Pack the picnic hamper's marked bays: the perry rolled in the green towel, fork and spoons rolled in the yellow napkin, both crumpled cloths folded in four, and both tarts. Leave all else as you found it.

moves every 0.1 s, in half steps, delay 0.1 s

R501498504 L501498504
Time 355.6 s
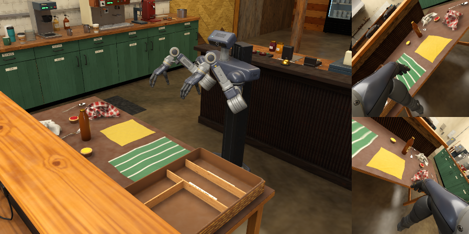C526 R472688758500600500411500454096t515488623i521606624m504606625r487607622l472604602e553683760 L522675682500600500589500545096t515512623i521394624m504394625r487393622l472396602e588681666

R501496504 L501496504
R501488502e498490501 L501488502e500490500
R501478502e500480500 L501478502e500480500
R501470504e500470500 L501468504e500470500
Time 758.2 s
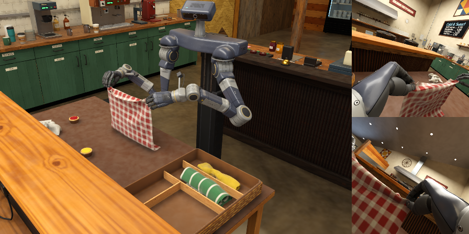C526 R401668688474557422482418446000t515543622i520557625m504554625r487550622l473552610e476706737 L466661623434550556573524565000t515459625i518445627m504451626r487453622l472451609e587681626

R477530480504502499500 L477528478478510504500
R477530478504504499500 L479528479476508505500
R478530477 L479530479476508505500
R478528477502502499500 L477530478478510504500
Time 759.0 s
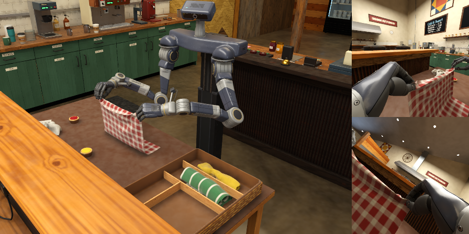C526 R390682677473562426478422442000t515543622i520557625m504554625r487550622l473552610e475706735 L455675612438563547579547541000t516459625i518445627m504452626r487453622l472451609e576684625

R477530478504502499500 L479530479478510504500
R477530478504504499500 L477530478478510504500e471496494
R479528479504504499500m501492497r500499500l500499500 L477530478478510504500e470494492
R479528479504502499500e490494480 L478528477476508505500
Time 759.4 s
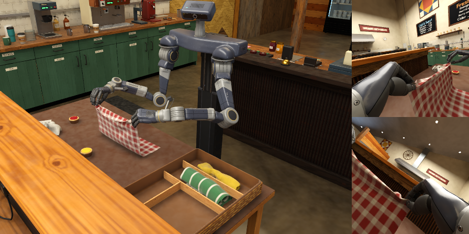C526 R384690671472565429475424440000t515544622i522556626m504554625r487550622l473551610e472705733 L449683606440569540580556524000t516459625i518445627m504452626r487453622l472451609e568683623

R478530477504502499500 L479528479476508505500
R477530478504504499500t503523489i498483493m500492496 L479528479478510504500
R477530478 L477530480478510504500
R478528477502502499500 L477530480478510504500
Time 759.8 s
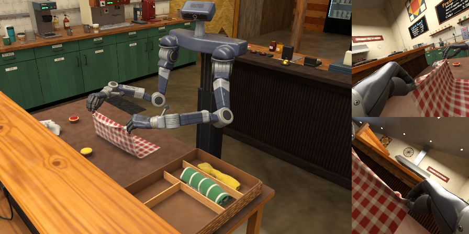C526 R379696666472567431473426438000t515544622i522556626m504554625r487549622l473551610e471704730 L445689601440572534579561510000t516459625i518445627m504452626r487453622l472451609e562683623

R479528479504502499500 L479528479478510504500
R485522484504502499500 L485520484484506503500
R488514489 L490514488490504503500
R491510492 L493510492492502502500
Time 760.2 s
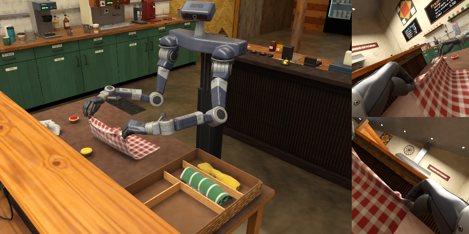C526 R375703661472569433472427437000t515544622i522556626m503554625r487549622l473551610e467702727 L440695596440575528577564496000t516459625i518445627m504452626r487453622l472451609e554681622

R491508492 L493510492492502502500
R491510492502502499500 L493510492492502500500
R491510492 L492510494494502500500
R494506495 L496506495496502501500
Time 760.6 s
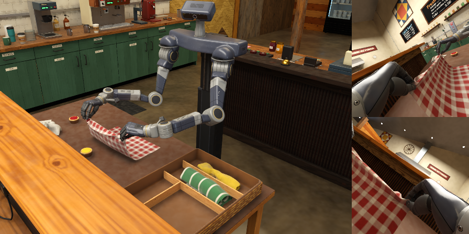C526 R373705659472570434471428437000t515544622i522556626m503554625r487549622l473551610e466701725 L438698594439576525577564492000t517459625i518445627m504452626r487453622l472451609e550679622

L500500500
hold
hold
hold
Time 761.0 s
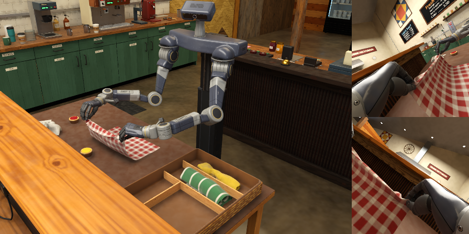C526 R372705659471570434471428437000t515544622i522556626m503554625r487549622l473551610e465701725 L437698594439576525576564491000t517459625i518445627m504452626r487453622l472451609e549679622

R502498501
L502498499
hold
L504496501
hold
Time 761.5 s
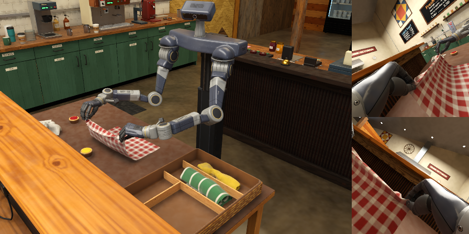C526 R372705658471570434471428437000t515544622i522556626m503554625r487549622l473551610e466701725 L437698594439576525576564491000t517459625i518445627m504452626r487453622l472451609e549679622

L502498501
hold
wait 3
R504498507 L513500515496500499500
R508498514502502501500 L521500527492502500500
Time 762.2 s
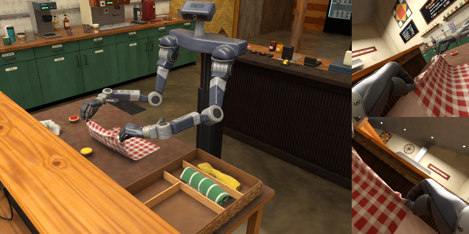C526 R372705658471570434471428437000t515544622i522556626m503554625r487549622l473551610e466701725 L438698594439576525576564491000t517459625i518445627m504452626r487453622l472451609e549679622

R512498517 L524502532490504503500e530516508
R513498515502502499500 L524502532490504503500
R510498514 L524502530490502501500
R510500514502502499500 L523502528490502501500
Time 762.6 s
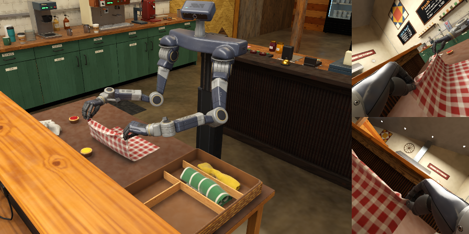C526 R374705661470570436470429436000t515544622i522556626m503554625r487549622l473551610e468702727 L442699600439576521575564485000t517459625i518445627m504452626r487453622l472451609e557683624

R513502517 L523506528490504501500
R517506522500502500500 L523510528492504500500
R520508523501502498500 L521510529494502502500
R519508521 L521510527492502502500
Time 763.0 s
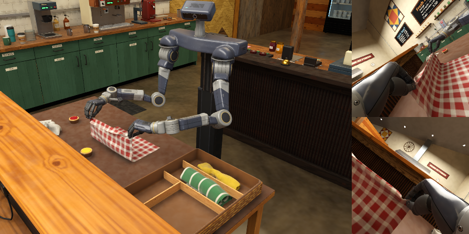C526 R377707666470571437469430436000t515544622i522556626m503554625r487549622l473551610e472704731 L447701606439577516574563479000t517459625i518445627m504452626r487453622l472451609e564689629

R519508521 L523510527492502500500
R519508521500502500500 L523510527494502500500e521512515
R519508521 L521510527494504502500e521512515
R519510521502502499500 L521512527492504502500
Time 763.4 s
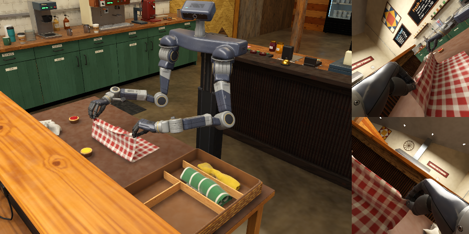C526 R381708670469572438468430436000t515544622i522556626m503554625r487549622l473551610e476706734 L451703611438578513574563475000t517459625i518445627m504452626r487453622l472451609e568692633

R517514522 L521518527490502501500
R517518522502502499500 L520522525490502501500
R517520522502502499500 L520524523490504501500
R517522520 L520524525492504500500
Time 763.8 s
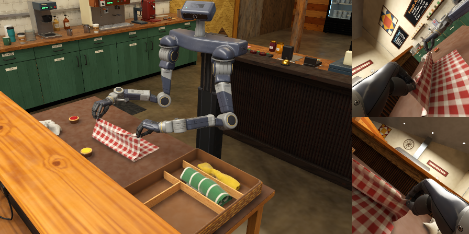C526 R385712675469573439466432435000t515544622i522556626m503554625r487549622l473551610e481708739 L456708617437577508572562468000t517459625i518445627m504452626r487453622l472451609e572697640

R517522520502502499500 L520526523492504500500
R517520520 L520524523490504501500
R517520522502502499500 L518524524490504501500
R517520520502502499500 L518524524490502503500
